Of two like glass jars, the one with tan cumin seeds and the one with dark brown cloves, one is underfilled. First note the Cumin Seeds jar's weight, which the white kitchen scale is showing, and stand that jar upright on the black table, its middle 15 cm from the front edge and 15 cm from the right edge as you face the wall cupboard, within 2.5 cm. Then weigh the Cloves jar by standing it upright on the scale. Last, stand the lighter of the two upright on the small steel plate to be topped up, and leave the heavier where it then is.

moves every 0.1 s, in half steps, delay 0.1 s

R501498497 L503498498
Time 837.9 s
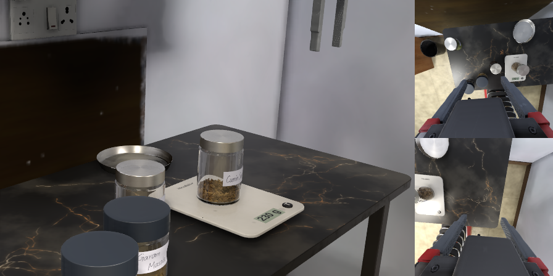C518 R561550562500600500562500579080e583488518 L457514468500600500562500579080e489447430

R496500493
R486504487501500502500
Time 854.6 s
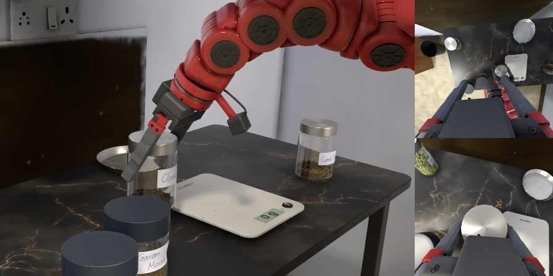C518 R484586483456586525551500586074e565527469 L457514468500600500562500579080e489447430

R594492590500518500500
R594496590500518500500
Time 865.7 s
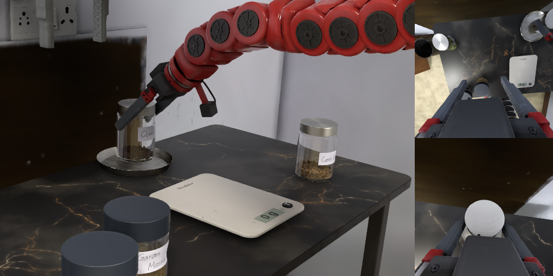C518 R469591553442571540557501582073e546530494 L457539468500600500562500579080e489472430

R503512498
R505506497
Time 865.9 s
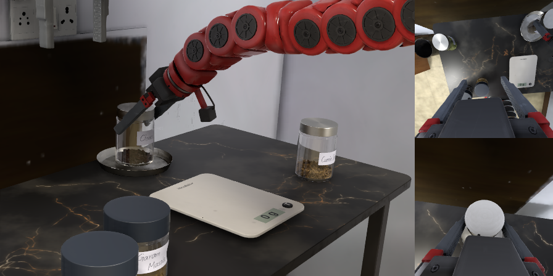C518 R468593553442571540557501582073e545530494 L457539468500600500562500579080e489472430

hold
R503500498500500500500
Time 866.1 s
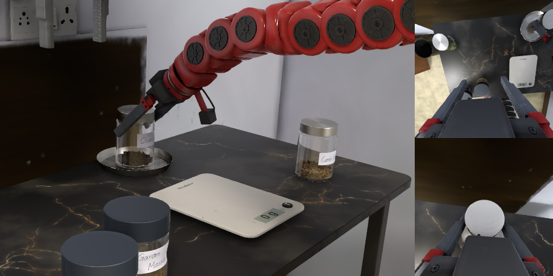C518 R469593553442571540557500582073e546531494 L457539468500600500562500579080e489472430

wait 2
R503496498
hold
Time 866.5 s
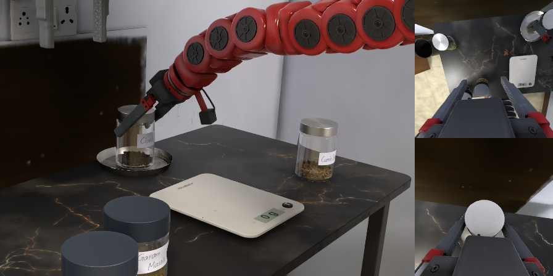C518 R469593553442571540557500582073e546531494 L457539468500600500562500579080e489472430

hold
hold
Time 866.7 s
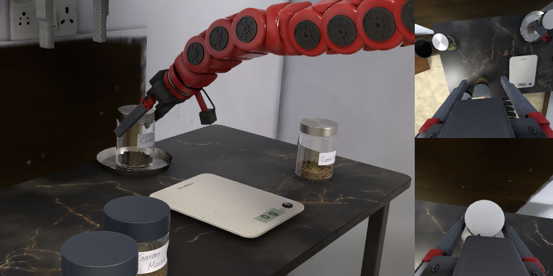C518 R469593553442571540557500582073e546531494 L457539468500600500562500579080e489472430

R503496498500500500510
hold
hold
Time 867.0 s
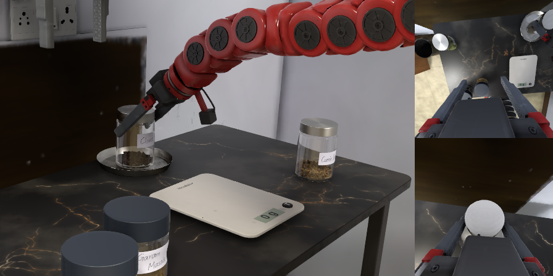C518 R469593553442571540557500582073e546531494 L457539468500600500562500579080e489472430

hold
hold
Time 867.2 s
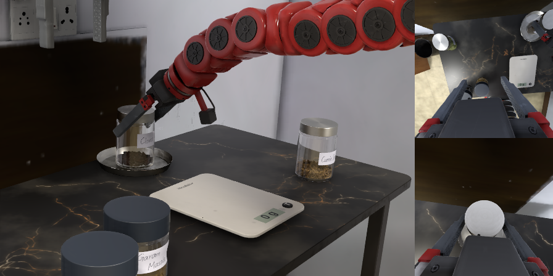C518 R469593553442571540557500582080e546531494 L457539468500600500562500579080e489472430

R510496497
R518490492
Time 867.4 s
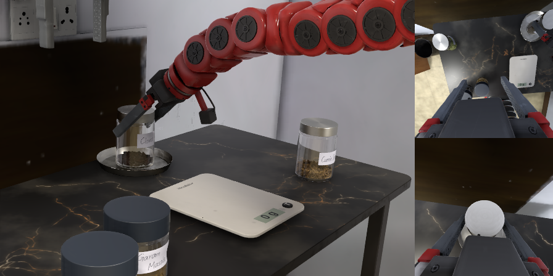C518 R469593553442571540557500582080e546531494 L457539468500600500562500579080e489472430

R535474480e541530484
R546452472e564534487
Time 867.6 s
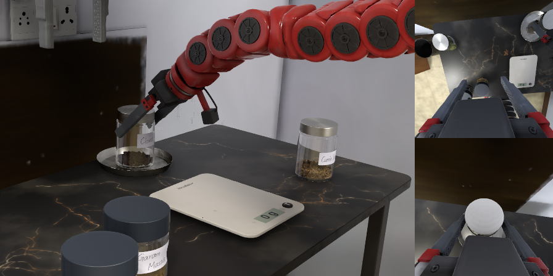C518 R471592552442571540557501582080e549534493 L457539468500600500562500579080e489472430

R558438461e585530496
R564428455e595520511
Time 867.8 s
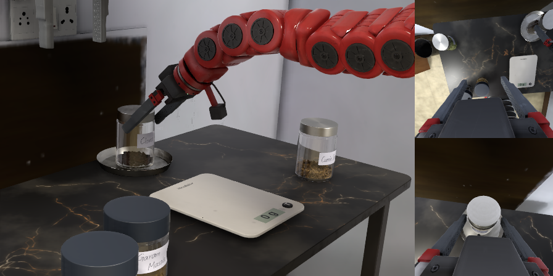C518 R476587549442571540558500582080e557537492 L457539468500600500562500579080e489472430

R567428451e594508521 Le499498507
R566432450e587496525 Le497498504
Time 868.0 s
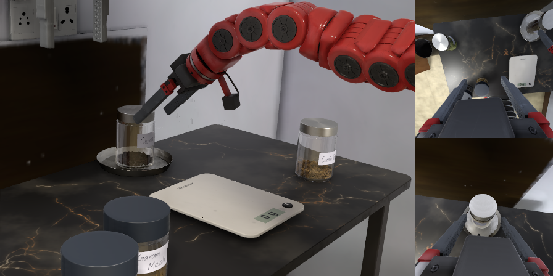C518 R481581545442570541558500582080e565538494 L457539468500600500562500579080e489471430

R555444455
R540456469
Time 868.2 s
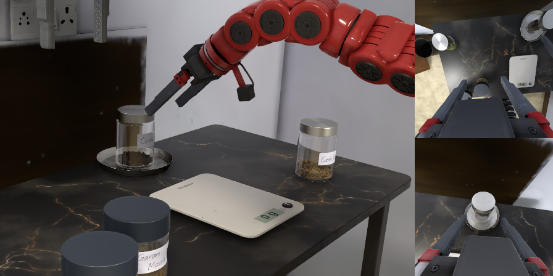C518 R486576541442570541557500582080e572538496 L457539468500600500562500579080e489471430

R526476481
R512484493
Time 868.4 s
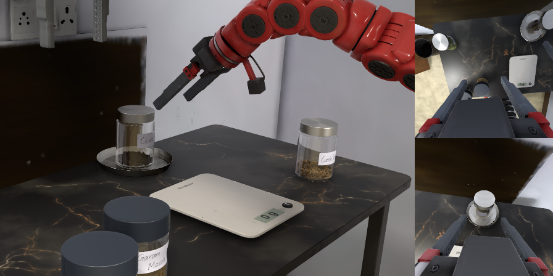C518 R489574539442571541557500582080e575537497 L457539468500600500562500579080e489471430

hold
hold
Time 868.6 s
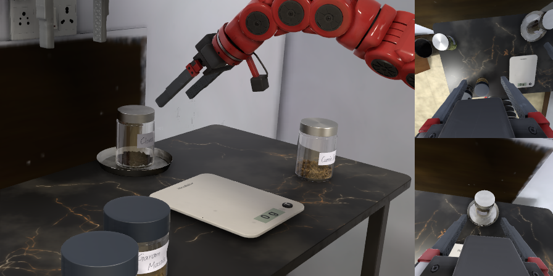C518 R489573538442571540557500582080e576537497 L457539468500600500562500579080e489472430

hold
hold
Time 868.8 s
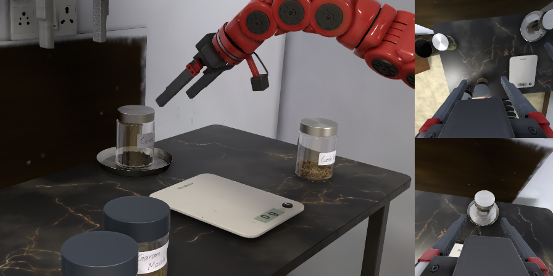C518 R489573539442571540557500582080e576537497 L457539468500600500562500579080e489472430

hold
hold
